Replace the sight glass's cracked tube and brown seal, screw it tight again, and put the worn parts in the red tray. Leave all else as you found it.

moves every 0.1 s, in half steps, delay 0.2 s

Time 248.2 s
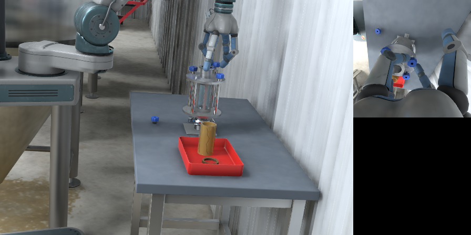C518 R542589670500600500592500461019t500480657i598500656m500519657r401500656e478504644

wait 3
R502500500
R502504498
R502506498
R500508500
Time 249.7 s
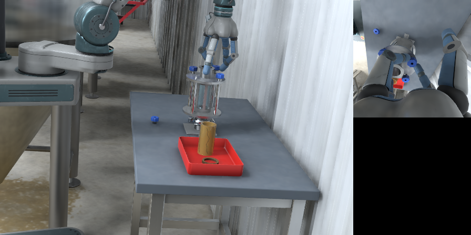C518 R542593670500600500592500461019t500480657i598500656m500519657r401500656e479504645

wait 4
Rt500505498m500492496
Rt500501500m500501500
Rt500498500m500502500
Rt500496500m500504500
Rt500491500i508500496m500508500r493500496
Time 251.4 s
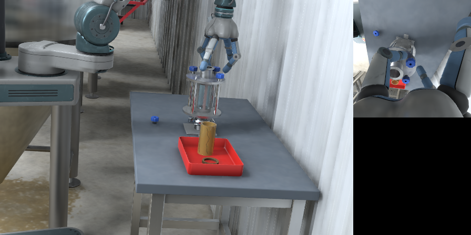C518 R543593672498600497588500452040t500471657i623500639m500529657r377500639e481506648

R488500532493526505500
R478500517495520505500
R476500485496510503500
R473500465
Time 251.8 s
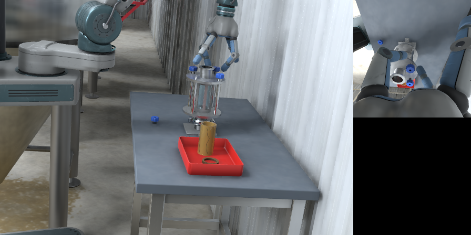C518 R541593677493599492578500437040t500471657i624500638m500530657r376500638e483507654

R462500457
R478500453m500493498e485492464
R527500446m500490498
R557502460m500494499
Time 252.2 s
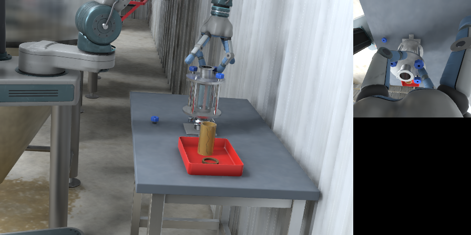C518 R536593669493599491577500437043t500471657i624500638m500533658r376500638e479504648

R548502500m500499500
R533500534
R540500543
R520502544t500506498
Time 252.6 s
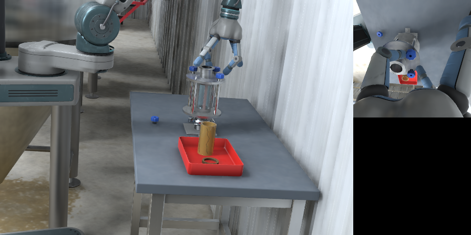C518 R545593667492599491578501437044t500465659i624500638m500528657r376500638e485509649

R470500550t500507498
R441498540t500502499
R452498500t500500501
R467500466t500499501
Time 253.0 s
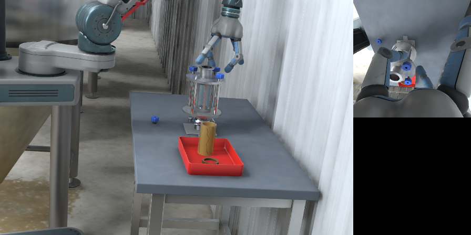C518 R542593677493599491578500437038t500472657i624500638m500529657r376500638e484508654

R462502455
R478500453
R527500448m500491498
R558502462m500495499
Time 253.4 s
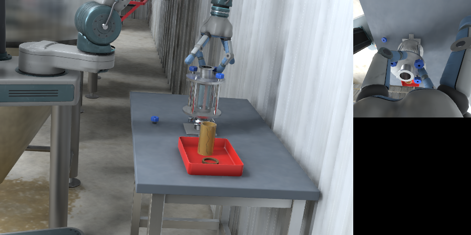C518 R536593669494599491578500437042t500471658i624500638m500533658r376500638e478504648

R548502498m500499500
R532498532
R540500543m500501500
R522502544t500506498
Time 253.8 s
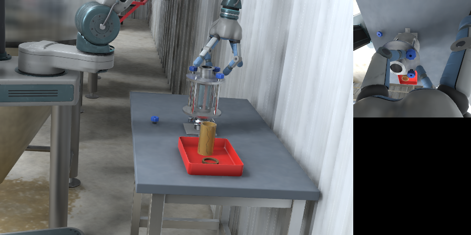C518 R545593667492599491578501437044t500466659i624500638m500529657r376500638e485508649

R471500552t500507498
R441498540t500503499
R450498503t500499500
R467500466
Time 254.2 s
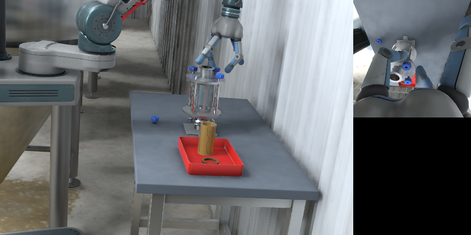C518 R542593677493599491578500437038t500472657i624500638m500529657r376500638e484508654

R462502455e473484461
R478502453m500493498
R529500448m500490498
R560502462m500495499
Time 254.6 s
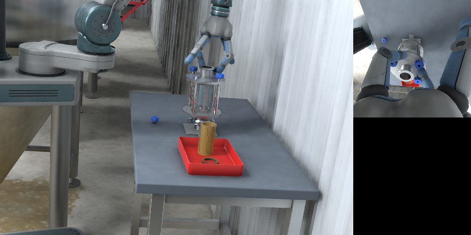C518 R536593669494599491578500437043t500470657i624500638m500533658r376500638e479504648

R548502500m500499500
R532498532m500501500
R540498541t500504499
R520502544t500507498
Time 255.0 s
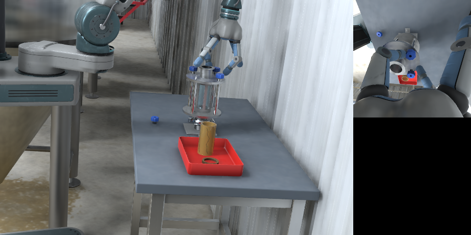C518 R545593667492599491578501437044t500465659i624500638m500529657r376500638e485509649

R470502550t500507498
R441498540t500503499
R450498501t500499500
R468500468
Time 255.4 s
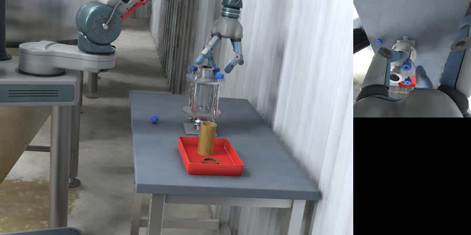C518 R542593677493599491578500437038t500472657i624500638m500529657r376500638e484508654

R462502455
R478500453m500493498
R527500448m500491498
R560502462m500495499
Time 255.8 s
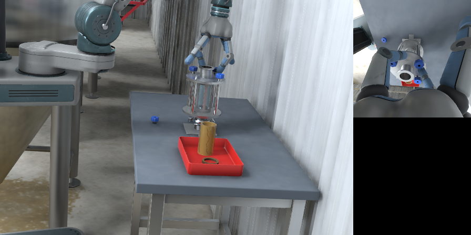C518 R536593669494599491578500437043t500471657i624500638m500533658r376500638e478504648

R550502499m500499500
R532498532
R538498543m500501500
R520502544t500507498
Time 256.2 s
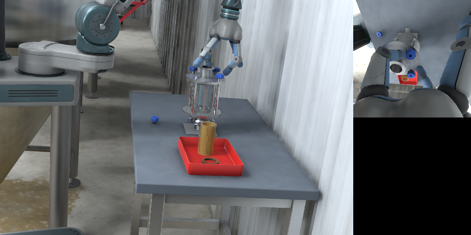C518 R545593667492599491578501437044t500465659i624500638m500528657r376500638e485508650

R471502552
R443498540t500502500e464478501
R452498502e465478478
R467500466t500499500
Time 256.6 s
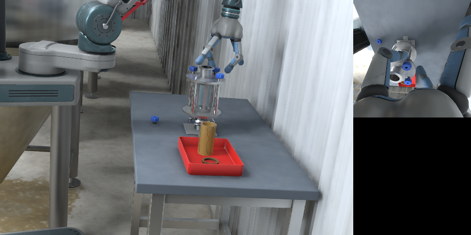C518 R542593677493599491578500437038t500472657i624500638m500529657r376500638e484508654

R462502455t500499500
R478502453m500493499
R527500446m500491498
R557502460
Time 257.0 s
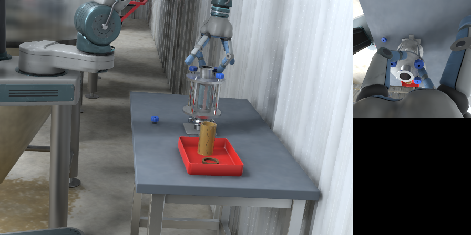C518 R536593669494599491578500437043t500471657i624500638m500533658r376500638e479504647

R548502500m500499499
R532498532m500501500
R540498543
R522502544t500506499
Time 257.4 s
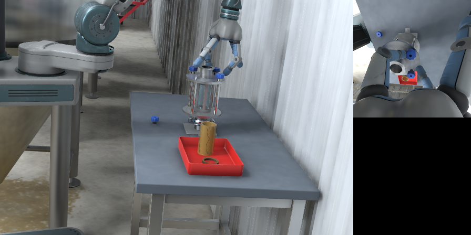C518 R545593667492599491578501437044t500465659i624500638m500529657r376500638e485509649

R471502552t500507498
R441498540t500503499
R450498503t500499500
R467500466t500499500
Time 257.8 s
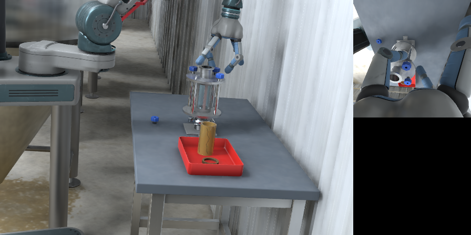C518 R542594677493599491578500437038t500472657i624500638m500529657r376500638e484508654

R462502455
R478500453m500493498
R527498448m500491498
R559502460
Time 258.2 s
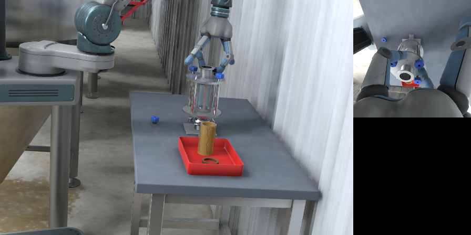C518 R536593669494599491578500437043t500471657i624500638m500533658r376500638e479504648

R548502498m500499500
R533500534
R540500543
R522502544t500506499
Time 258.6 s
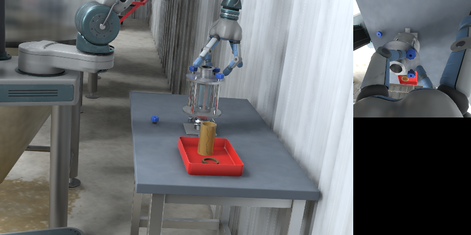C518 R545593667492599491578501437044t500465659i624500638m500528657r376500638e485508649

R470500550t500507498e482494515
R446498549t500503499m500501500
R465498529t500499500
hold
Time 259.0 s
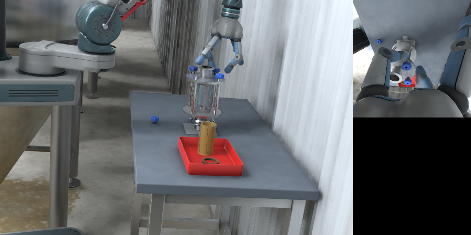C518 R542593677493599491578500437038t500472657i624500638m500529657r376500638e484509654

hold
hold
R489500481
R479500464
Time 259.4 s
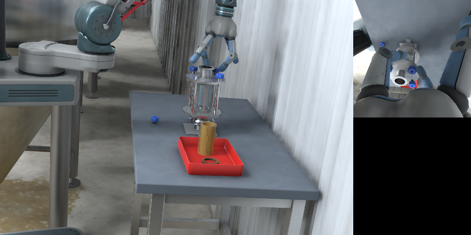C518 R541594678493599491577500437040t500470657i624500638m500530657r376500638e484508654

R468500456
R461502453
R502500451m500491498
R548500451m500492498
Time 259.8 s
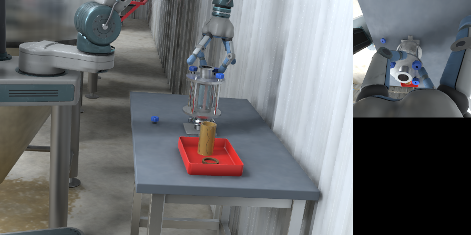C518 R536594670493599491578500437046t500470657i624500638m500535659r376500638e479505648

R558502478m500498499
R539500517
R534498540t500502500m500501501
R536502544t500506499
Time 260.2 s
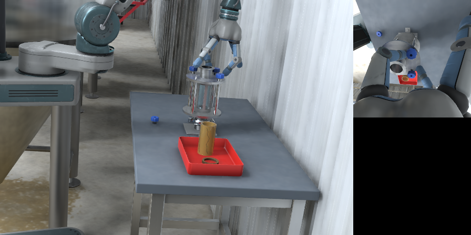C518 R544593665492599492578501437044t500465659i624500638m500529657r376500638e485508648

R498502547t500507498
R450500551t500506498
R443496524t500501500
R461498483t500499501
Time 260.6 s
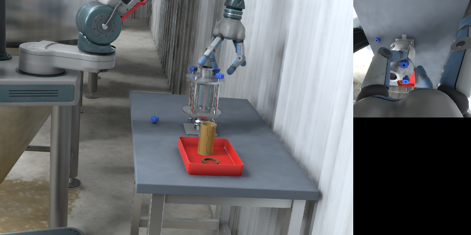C518 R544594676493599491577500437039t500472657i624500638m500530658r376500638e485509653

R468502458m500499499
R463502452t500499500m500495498
R500500452m500491497
R548500449m500492498
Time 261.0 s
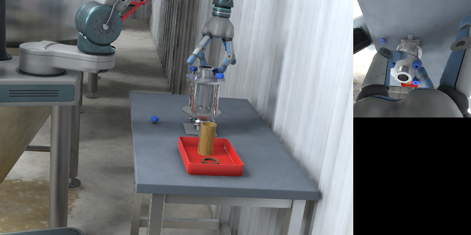C518 R537594670494599491578500437045t500471658i624500638m500535659r376500638e479505648

R557502476m500498500
R541500519m500501500
R534498542
R536502544t500505498m500501500
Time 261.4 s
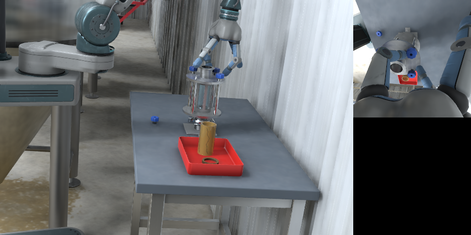C518 R544594665492599492578501437043t500466659i624500638m500528657r376500638e485508648

R498502547t500507498e498506518
R450500551t500506498
R442496522t500501500
R461498483
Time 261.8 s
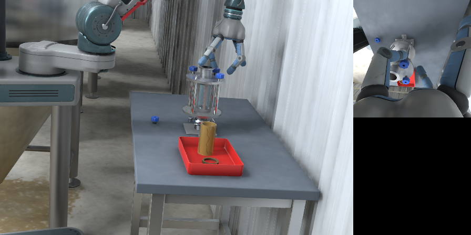C518 R544594675493599491577500437038t500472657i624500638m500529657r376500638e485509653

R468502460t500498501m500499500
R460502457500500502500m500495499
R482500472500484502500m500491498
R514498484500470500500m500491498
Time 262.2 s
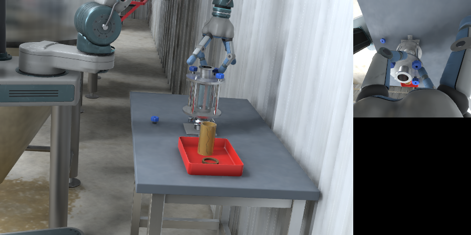C518 R536594670494599491578500437045t500471658i624500638m500535659r376500638e479505648

R531502494498462500500m500497499
R529500502498462500500
R519500510500460500500m500502500
R511500511500464500500
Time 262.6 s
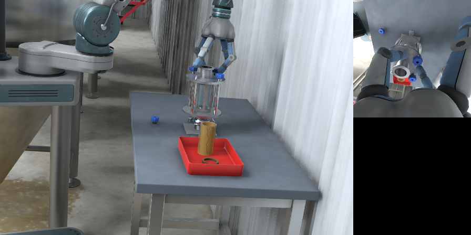C518 R540594669496599490591500458038t500470658i624500638m500528657r376500638e481506648

R505500505500476500500
hold
hold
R500500500
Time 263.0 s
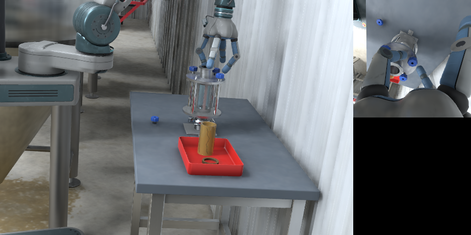C518 R542594670497599489597500475040t500470658i624500638m500530657r376500638e481507649

hold
Rt500506500m500496500
hold
Rt500506499m500496500
Rt500506499m500496500
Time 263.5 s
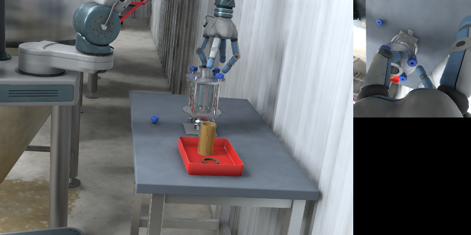C518 R542594670497599489597500475033t500475658i624500638m500527657r376500638e481507649

Rt500505500m500496500
Rt500504500m500496500
Rt500499500m500496500
Rt500505498m500493497
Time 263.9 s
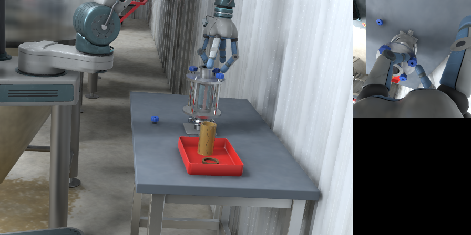C518 R542594670497599489597500475024t500480658i624500638m500523658r376500638e481507649

Rt500516491i496500504m500477487r503500503
Rt500526484i493500506m500464476r506500505
R500500500500508500500t500528482m500461472r507500506
R502498500500524500500t500527483i493500505r507500505
R502498500500536500500t500526484i493500505r507500505
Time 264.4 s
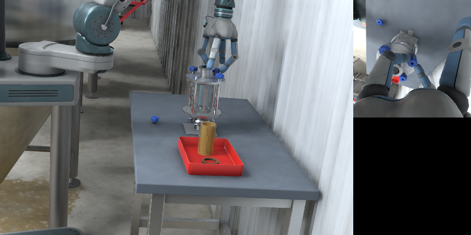C518 R542594670497599489596500473020t500482656i618500643m500521656r381500643e481507650

R502498500500542500500i493500505r507500505
R502498498500542500500i493500505r507500505
R500498498500540500500i493500505r507500505
R500498498500540500500i493500504r507500504
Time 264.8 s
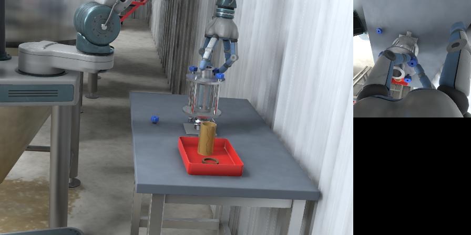C518 R542594670494599490585500448020t500482656i610500649m500520656r389500649e483507650

R500498498500540500500i493500504r507500504
R500498498500540500500
R500498498500540500500i495500503r505500503
R500498498502542500500e505502489
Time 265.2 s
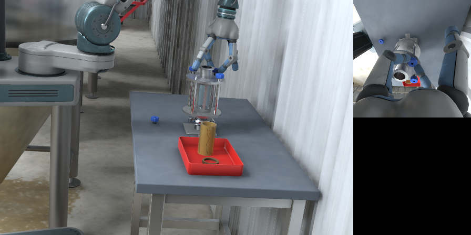C518 R542594670492599492567499426019t500482656i602500654m500520656r397500653e483507650

R500498498502542500500
R500498498500540500500
R500498498500540500500
R500498498500532500500
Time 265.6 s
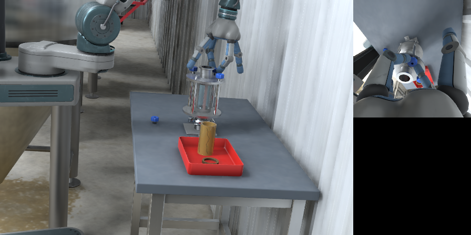C518 R542594670490599495543500410018t500482656i599500656m500520656r401500655e484508649

R500498498500518500500
hold
hold
hold
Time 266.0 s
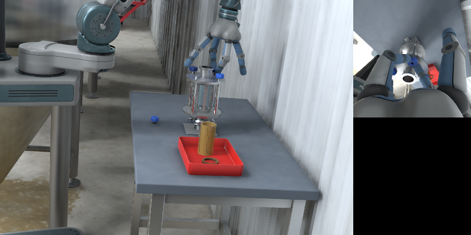C518 R542594670490599496530500405018t500482656i599500656m500519656r401500656e484507649

hold
Rt500513493m500479488
Rt500499500m500499500
Rt500498500m500502500
Rt500497500m500504500
Rt500493500i507500496m500508500r493500496
Rt500491500i514500492r486500492
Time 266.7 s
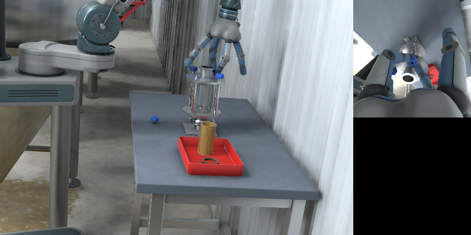C518 R542594670490599496530500405024t500479657i599500656m500522656r401500656e484507649

Rt500494501i518500488m500505501r482500488
Ri516500488r484500489
R500492500501500496500i511500491r489500491
R498476500503500490500m500501500
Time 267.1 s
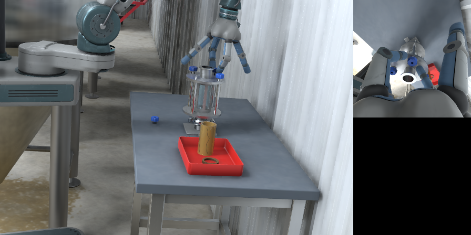C518 R542594670490599496530500404039t500471657i616500645m500528657r384500645e484507649

R496462501504500487500i504500496r496500496
R492456501504498487500
R480458499503496490500i502500498
R459462497501492494500r499500499
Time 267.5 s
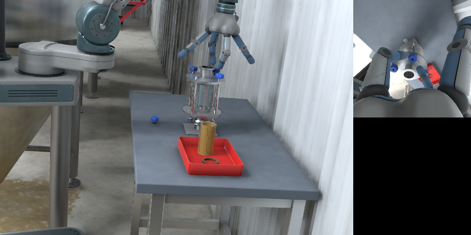C518 R542587670498600499530500405039t500471657i623500639m500529657r377500639e478503646

R435468494502490498500
R412478493500486502500
R398490493500484502500e422478458
R392500494500484502500
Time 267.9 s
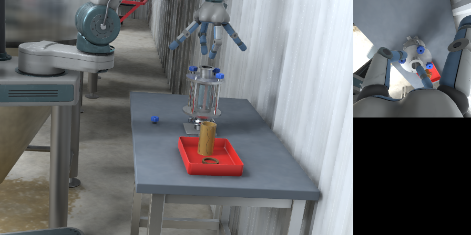C518 R529581669501600500537500407039t500471657i624500638m500529657r376500639e465498641

R400512493500486502500
R415526495498488502500
R431550497498488502500
R445574497500486502500
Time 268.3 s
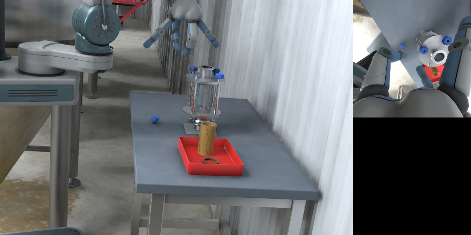C518 R509583668501600500546499411039t500471657i624500638m500529657r376500638e450496633

R457592498500486502500
R467602498500484502500
R476606499500484502500e549504520
R482608498500484500500e563512522
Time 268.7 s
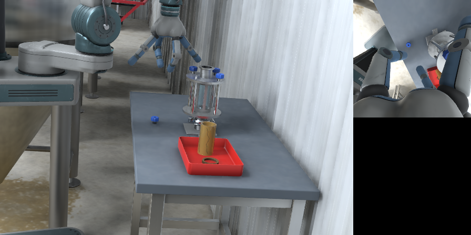C518 R499601667500600499555499417039t500471657i624500638m500529657r376500638e450496633

R488602498502486500500e564522528
R492592499502488500500e557528531
R496576501502490500500e548530530
R500558498502492498500e538526527
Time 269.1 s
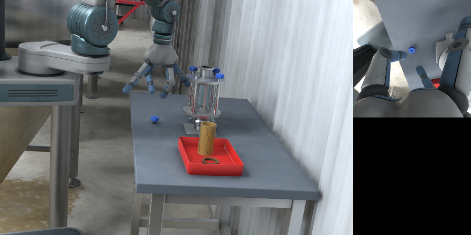C518 R496622667500600499563500423039t500471657i624500638m500529657r376500638e463500639

R500538500502494498500e523516519
R500516500
hold
R500498500500500500500
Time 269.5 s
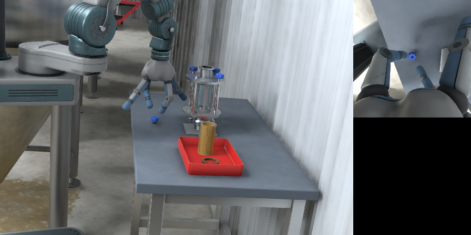C518 R496631667500600500567500426039t500471657i624500638m500529657r376500638e469503644

R500500500
hold
hold
hold
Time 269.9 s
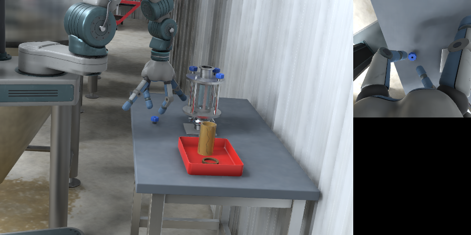C518 R496631667500600500567500426039t500471657i624500638m500529657r376500638e469503644

hold
R500510500
R500522500
R502532500
R502532500
R500528500
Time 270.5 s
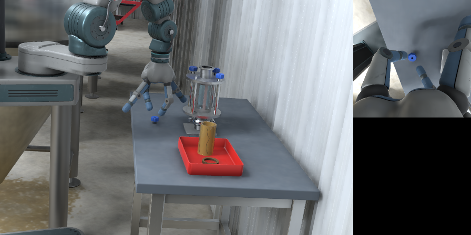C518 R496634667500600500567500426039t500471657i624500638m500529657r376500638e472505646

R500520500
R500512500
hold
hold
